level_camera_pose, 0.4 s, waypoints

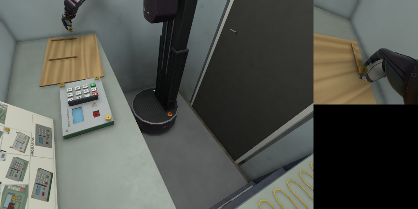R -610 549 1140, 0 100 0, -88 0 47, 11, tips 12 23 105, 13 56 105, 6 37 56, -8 35 50, -18 34 45. Base. Camera 1501, 5 77 64, 100 -7 0
R348637535500600500412500547011t500500500i500500500m500500500r500500500l500500500 B500500500

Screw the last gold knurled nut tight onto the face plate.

R348637535500600500412500547000t500507498i501494498r500499501 B509511529
